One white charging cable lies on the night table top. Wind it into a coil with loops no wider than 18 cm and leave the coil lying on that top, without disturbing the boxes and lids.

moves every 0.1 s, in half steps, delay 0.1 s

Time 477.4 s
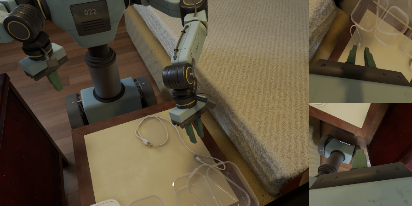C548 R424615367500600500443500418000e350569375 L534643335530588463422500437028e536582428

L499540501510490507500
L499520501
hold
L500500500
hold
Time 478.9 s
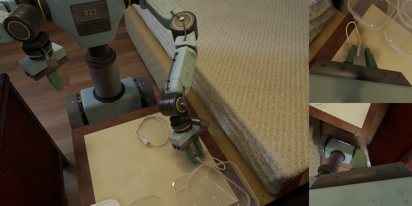C548 R424615367500600500443500418000e350569375 L537665329541579455426500432028e528596423

L501508499500500500472
hold
hold
L496508498
hold
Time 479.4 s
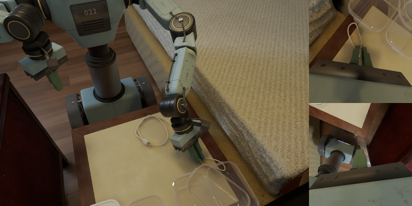C548 R424615367500600500443500418000e350569375 L538665329542578455427501432010e527597423

hold
L488494505
L481476512
L479452519e526460514
L475432523e526446514
Re500500500 L472418523504502502500e524442514
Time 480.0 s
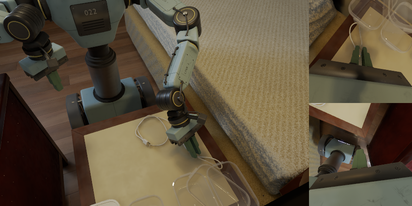C548 R424615367500600500443500418000e350569375 L534658331541579454426500433010e530593425

L472410520507506505500e521440516
L474408516511510509500
L475406512514512512500
L477408510517514512500
L480406513518516513500
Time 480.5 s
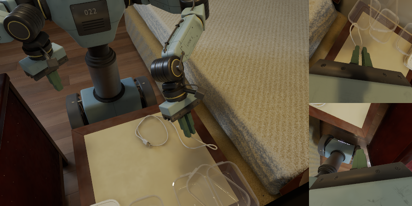C548 R424615367500600500443500418000e350569375 L527633336532585458421500439010e535578428

L480406516519516515500
L479408519521516514500e486456502
L475408523522516512500e478454496
L472408526522518512500e473458495
L471412527522520512500e466462490
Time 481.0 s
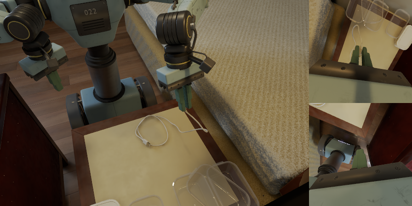C548 R424615367500600500443500418000e350569375 L521608342515595472412500452010e533566429

L465420527524524511500e457466486
L458438522522528509500
L458458517520528506500
L474480507513516502500
hold
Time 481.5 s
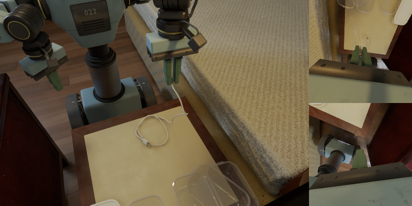C548 R424615367500600500443500418000e350569375 L511591348502599489404499474010e522558425

L500500500500500500500
hold
hold
L496502498500502500500
L479512498506514500500
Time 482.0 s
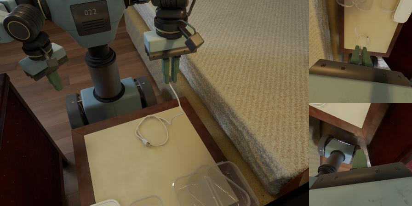C548 R424615367500600500443500418000e350569375 L510590348502599490403500474010e520558424

L459526494510526502500
L448546491508532500500
L448560491507532499500
L451566494504534499500
L451570497503536500500
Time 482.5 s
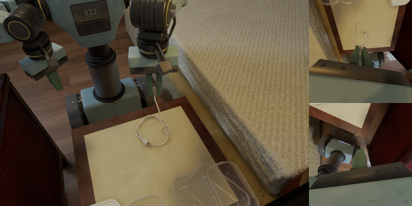C548 R424615367500600500443500418000e350569375 L499602346501600496400501499010e514563420

L453570508503538500500e509524498
L454566518503542500500e517520504
L458560534503546500500e530528505
L464558544501550501500e541526512
L474554551500556503500
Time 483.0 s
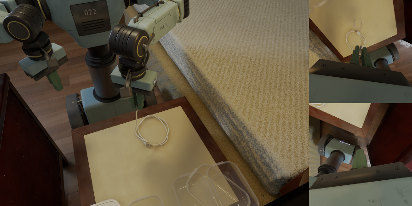C548 R424615367500600500443500418000e350569375 L486620351500600498408501539010e517570419

L482552557500558503500
L495550554498558504500
L508550550497558506500
L521548543497558508500
L530550538497558508500
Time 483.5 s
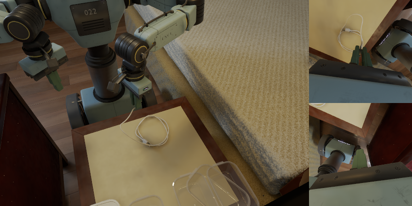C548 R424615367500600500443500418000e350569375 L484634365496600497442500582010e531578425

L536550530497558508500e543530531
L540550523497558508500e537526531
L545550516500558508500
L546550512501558507500
L547546503500560508500
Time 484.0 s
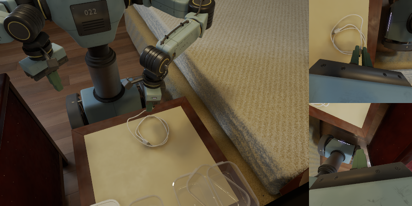C548 R424615367500600500443500418000e350569375 L495648371487599500493500600010e543587434

L547548500500560506500
L544546498501560504500
L541542497501558504500
L534536499500552503500
L528528498500544500500e493506495
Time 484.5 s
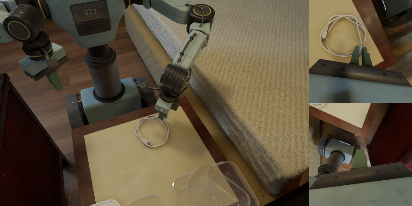C548 R424615367500600500443500418000e350569375 L507660371484598509546500589010e544595436

L516516499500526500500
hold
hold
L500500500
hold
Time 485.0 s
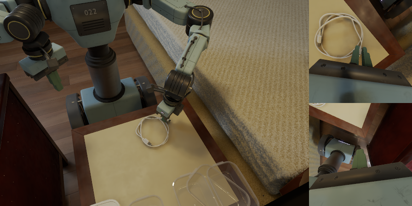C548 R424615367500600500443500418000e350569375 L510663371485598511560500580010e543596435

R500500500500500500540 L500500500500500500513
R500500500500500500540
R500500500500500500540
R500500500500500500540
R500500500500500500532
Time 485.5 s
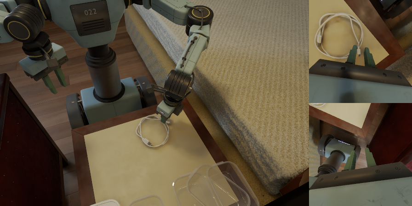C548 R424615367500600500443500418035e350569375 L510663371485598511560500580023e543596435

hold
hold
hold
L500498500
L500482500
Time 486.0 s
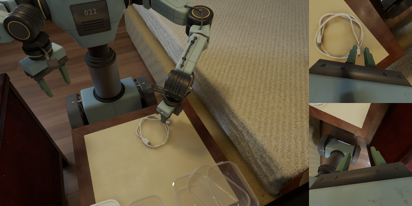C548 R424615367500600500443500418060e350569375 L510663371485598511560500580023e543596435

L501464501499500499510
L504446504496500496500
L507432510495500491522
L510422523492500488500
L514422539491500487509e532452538
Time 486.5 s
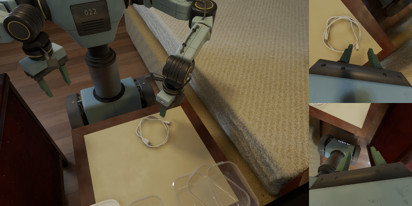C548 R424615367500600500443500417060e350569375 L511650373490599508560500580046e545591437

L518434549492500488500e536456548
L516448550493500490505
L514458542496500493500
L510466526497500494500
L504482513
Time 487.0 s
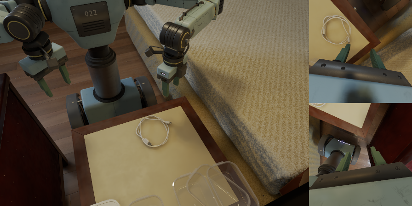C548 R424615367500600500443500418060e350569375 L515634385499600500560500580060e554581448

L501494504
hold
hold
hold
hold
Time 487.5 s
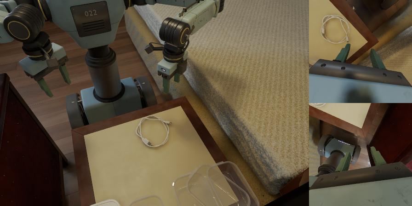C548 R424615367500600500443500417060e350569375 L516632386500600500560500580060e555580450

hold
hold
hold
hold
hold
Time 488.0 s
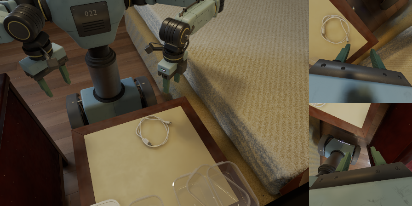C548 R424615367500600500443500417060e350569375 L516632386500600500560500580060e555580450

done
